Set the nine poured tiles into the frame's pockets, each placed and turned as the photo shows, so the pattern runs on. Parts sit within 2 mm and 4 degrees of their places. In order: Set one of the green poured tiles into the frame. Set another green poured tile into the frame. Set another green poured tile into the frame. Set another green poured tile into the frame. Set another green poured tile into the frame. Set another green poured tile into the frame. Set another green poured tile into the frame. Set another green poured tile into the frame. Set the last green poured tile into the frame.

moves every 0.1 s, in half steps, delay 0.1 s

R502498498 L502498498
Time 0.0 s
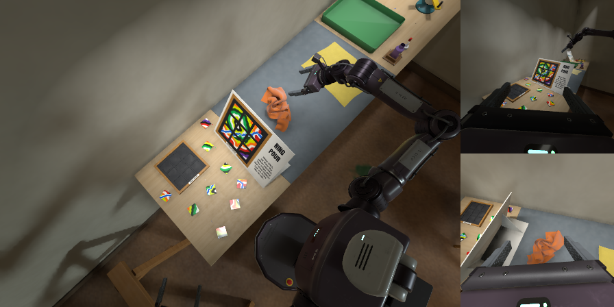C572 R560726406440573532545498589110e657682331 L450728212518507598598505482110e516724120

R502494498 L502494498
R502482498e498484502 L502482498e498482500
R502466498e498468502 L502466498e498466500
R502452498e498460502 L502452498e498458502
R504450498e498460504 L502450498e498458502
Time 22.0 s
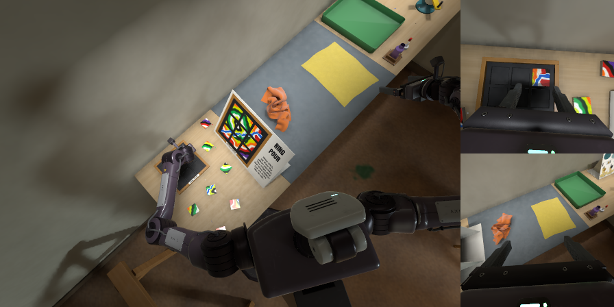C572 R648704386477573564594498535110e668659266 L427794345470590533575501566064e427724247

L548472409500512498500
L548480407498512500500
L549486405498514500500
L549488405500514498500
L551490403500512498500
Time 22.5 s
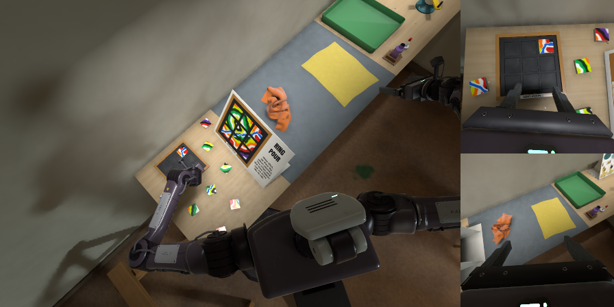C572 R648704386477573564594498535110e668659266 L440789321475590536582500557064e419712229

L551494403500512498500
L549498405498512500500
L548500407498514500500
L548502407500514498500
L546504413500512498500
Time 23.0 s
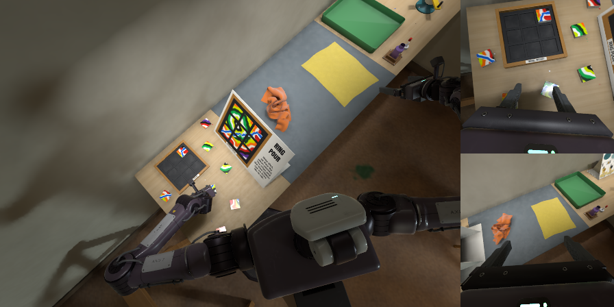C572 R648704386477573564594498535110e668659266 L454788295480590539589500546064e414689221

L541504421500510500500
L539506424502510500500
L539508426502510498500
L535510428502510500500
L537516422502510500500
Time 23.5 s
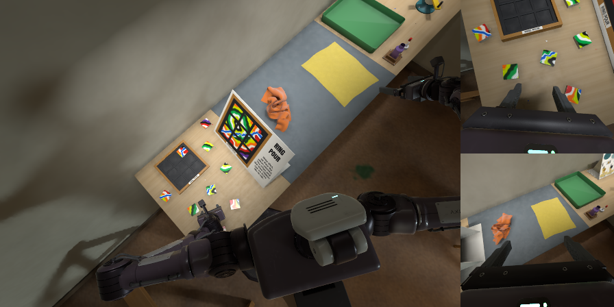C572 R648704386477573564594498535110e668659266 L466790274484590540593500537064e414686219

L542522415502510500500
L538528418502508502500
L531534432502506502500
L521534457
L509528481
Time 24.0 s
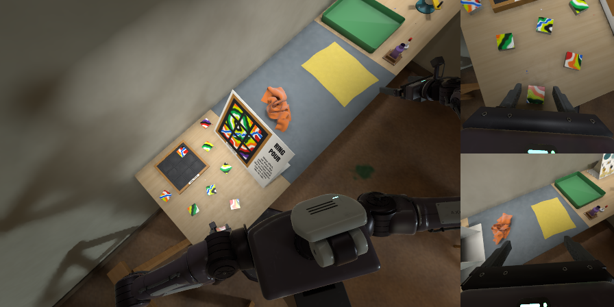C572 R648704386477573564594498535110e668659266 L476799255487590542595500531064e421700207

L502516494
L500506498
hold
hold
L496506498
L494516496498502500500
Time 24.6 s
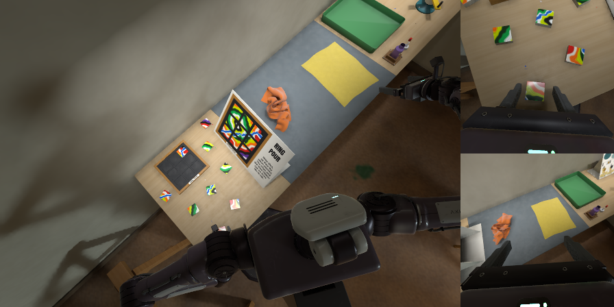C572 R648704386477573564594498535110e668659266 L476800255487590542595500531064e422702206

L494530498
L494536498500502502500
L496532496
L500522496
L500512498
